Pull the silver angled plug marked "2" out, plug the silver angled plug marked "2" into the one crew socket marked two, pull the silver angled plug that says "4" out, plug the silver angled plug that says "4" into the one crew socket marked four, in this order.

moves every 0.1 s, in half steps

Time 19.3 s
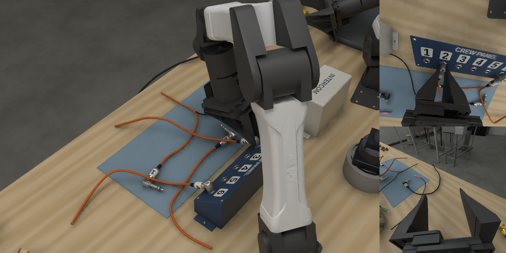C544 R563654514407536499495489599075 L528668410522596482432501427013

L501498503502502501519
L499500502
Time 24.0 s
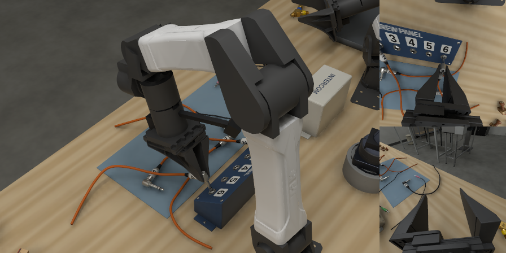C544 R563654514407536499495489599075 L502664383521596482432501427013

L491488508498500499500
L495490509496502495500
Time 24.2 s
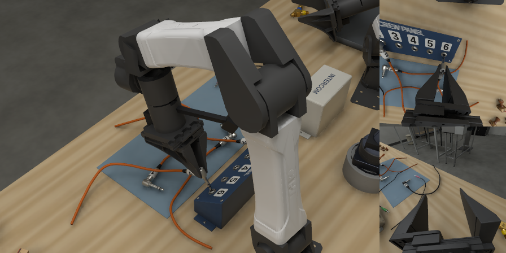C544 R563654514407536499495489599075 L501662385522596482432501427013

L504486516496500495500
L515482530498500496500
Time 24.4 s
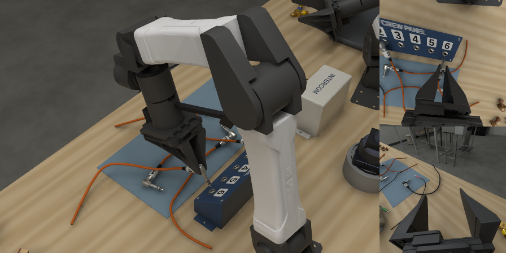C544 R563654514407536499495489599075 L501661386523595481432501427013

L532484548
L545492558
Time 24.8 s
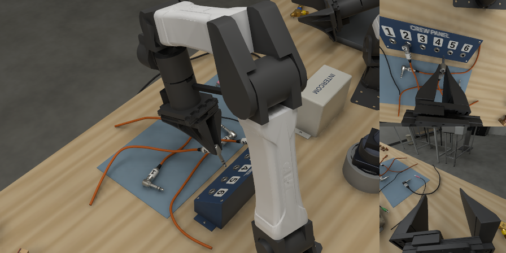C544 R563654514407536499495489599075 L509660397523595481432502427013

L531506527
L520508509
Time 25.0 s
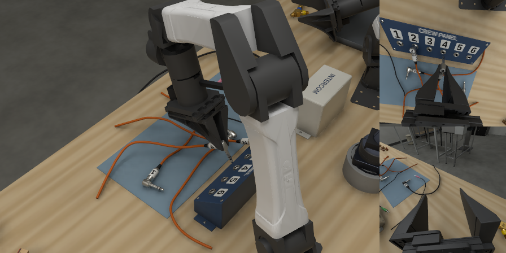C544 R563654514407536499495489599075 L512661399523595481432502427013

L511506502500500500500
hold
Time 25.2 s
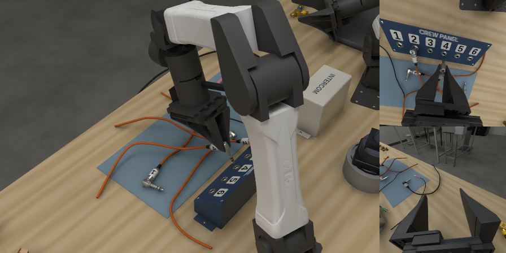C544 R563654514407536499495489599075 L512661399523595481432502427013

hold
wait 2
L505504499
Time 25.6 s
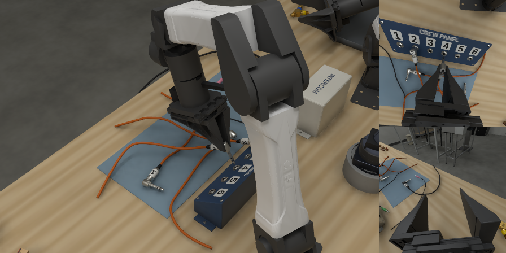C544 R563654514407536499495489599075 L512661399523595481432502427013

L507510495
L509514492498498499500
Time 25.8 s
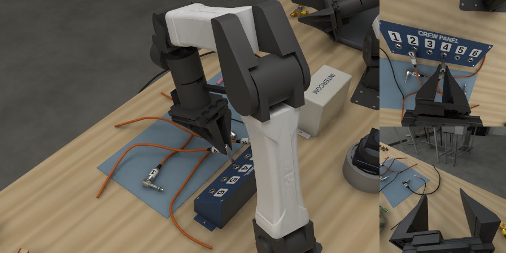C544 R563654514407536499495489599075 L513662399523595481432502427013

L508514491497500498500
L509512489
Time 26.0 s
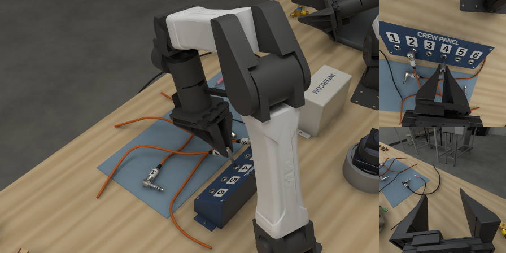C544 R563654514407536499495489599075 L514664398524595480432502427013

L512514486497500498500
L515520481492502498500
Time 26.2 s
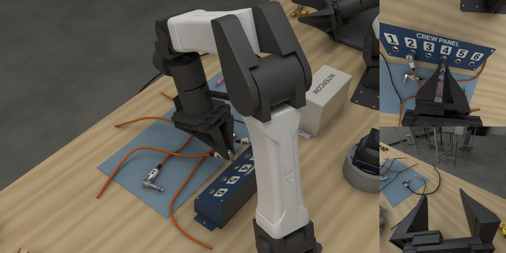C544 R563654514407536499495489599075 L514665397524595480432502426013

L519524474488502497500
L523528467487504495500
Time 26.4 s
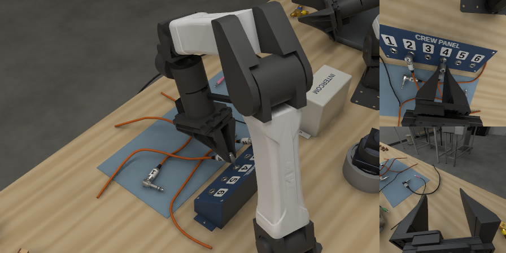C544 R563654514407536499495489599075 L515667397524595479432501427013

L525530464483504493500
L527532460480504491500
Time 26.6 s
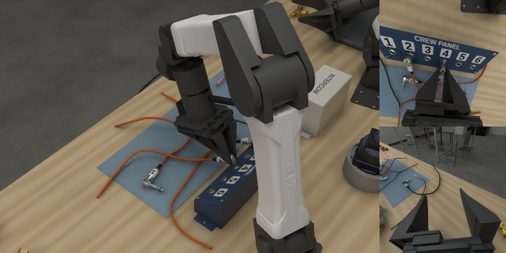C544 R563654514407536499495489599075 L516668396524595479432501427013

L528532459480504491500
L527528458479504493500
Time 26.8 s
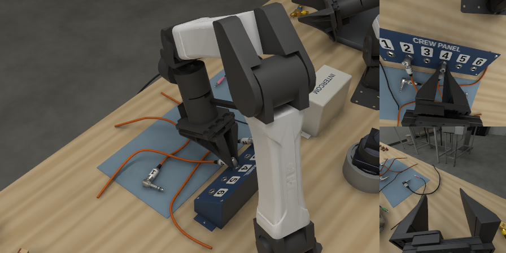C544 R563654514407536499495489599075 L516669396524595479432501427013

L524526458
L500500500500500500500
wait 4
L497496505503498502500
L493492512510496503500
L493492512
hold
hold
L495492513
hold
hold
L499496506505498503500
L502500501502500501519
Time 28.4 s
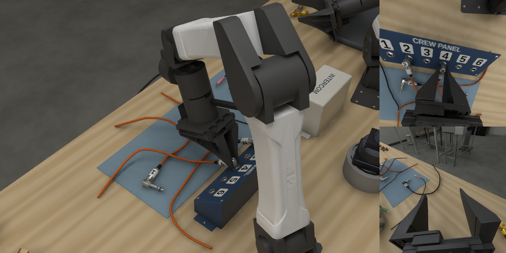C544 R563654514407536499495489599075 L516669396524595480432501427013

L501500498
hold
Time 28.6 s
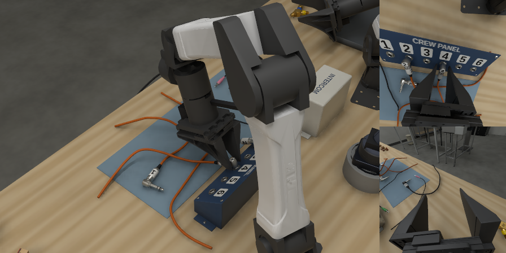C544 R563654514407536499495489599075 L516669395524595480432501427032

hold
L501498503500500500500
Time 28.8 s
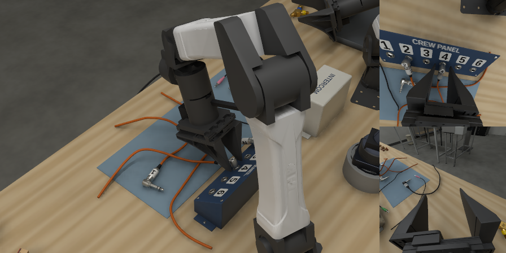C544 R563654514407536499495489599075 L516669395524595480432501427032

L492484507
L483464509
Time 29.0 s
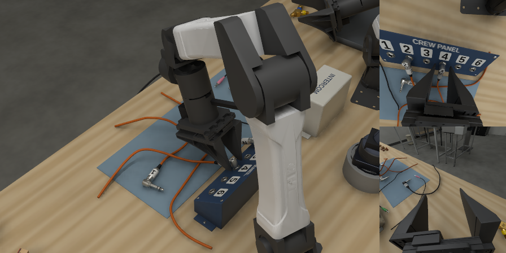C544 R563654514407536499495489599075 L516668395524595480432501426032

L488444509511498504500
L496432500523496508500
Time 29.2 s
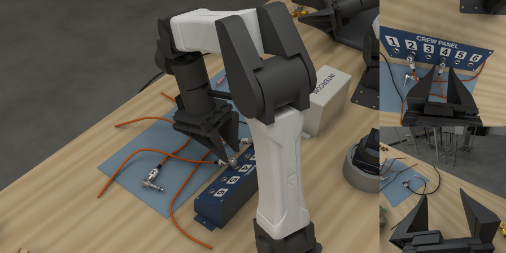C544 R563654514407536499495489599075 L514663397523596482433503426032

L501428491531494513500
L503430488533494514500
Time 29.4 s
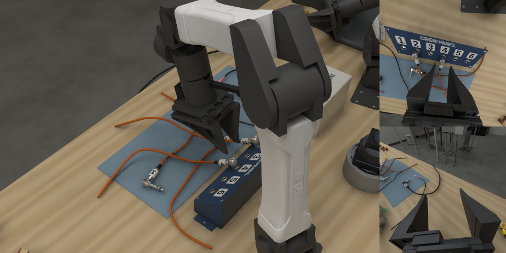C544 R563654514407536499495489599075 L514658396520597490433506426032

L506434482531494513500
L508438482530494512500
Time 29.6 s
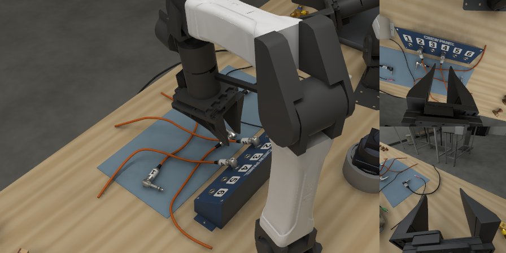C544 R563654514407536499495489599075 L514649395513599505435512425032

L507442483528496511500
L504450489524498511500
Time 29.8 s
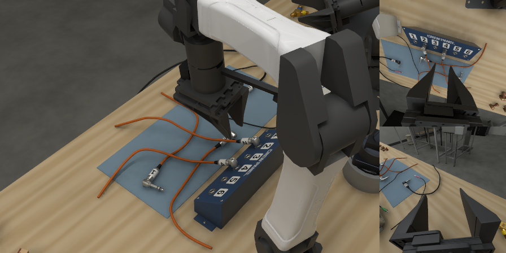C544 R563654514407536499495489599075 L515643394508598515435517426032

L502468492515498506500
hold
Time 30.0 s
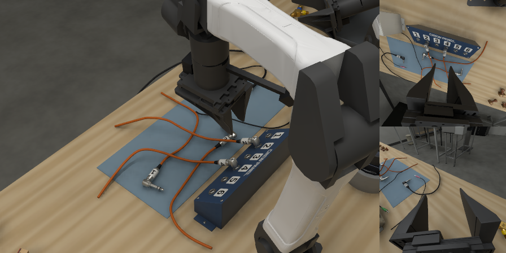C544 R563654514407536499495489599075 L515640393505598521435519427032

hold
hold
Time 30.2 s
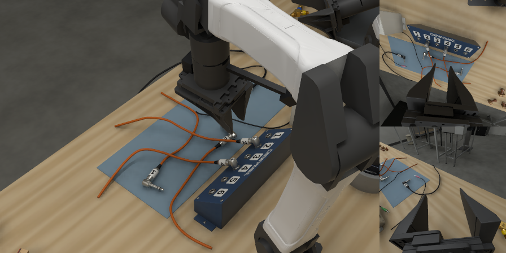C544 R563654514407536499495489599075 L515640393505598521435520426032

hold
hold
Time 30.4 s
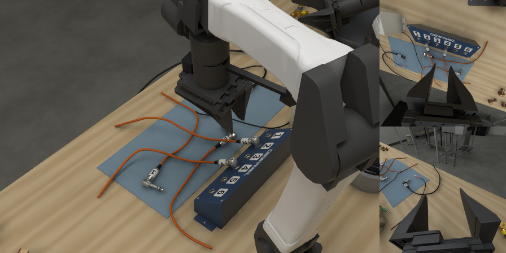C544 R563654514407536499495489599075 L515640393505598521435520426032

hold
hold
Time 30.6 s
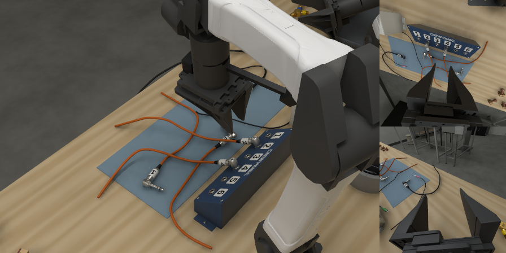C544 R563654514407536499495489599075 L515640393505598521435520426032

hold
hold
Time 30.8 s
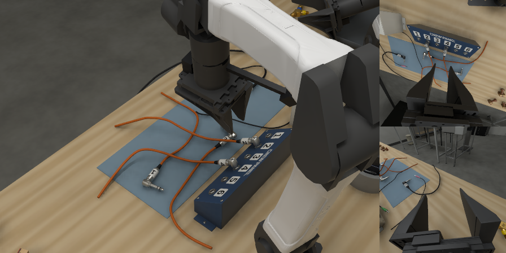C544 R563654514407536499495489599075 L515640393505598521435520426032

done
